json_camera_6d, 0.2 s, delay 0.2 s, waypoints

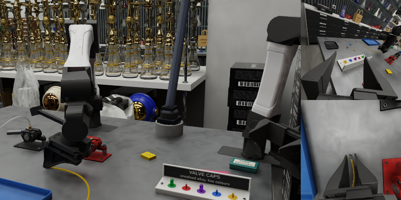R -273 168 790, -33 89 30, 29 -21 93, 21. L 254 90 643, -84 25 -49, -54 -34 77, 75. Camera 363, 0 -97 -23
{"right": {"position": [-0.273, 0.168, 0.790], "rotation": [-0.897, -0.400, 0.188, 0.288, -0.207, 0.935], "gripper": 0.021}, "left": {"position": [0.254, 0.090, 0.643], "rotation": [-0.024, -0.908, -0.419, -0.545, -0.340, 0.767], "gripper": 0.075}}

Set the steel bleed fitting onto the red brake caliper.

{"right": {"position": [-0.270, 0.171, 0.789], "rotation": [-0.862, -0.484, 0.147, 0.278, -0.211, 0.937], "gripper": 0.017}, "left": {"position": [0.254, 0.090, 0.643], "rotation": [-0.024, -0.908, -0.418, -0.544, -0.339, 0.768], "gripper": 0.075}}
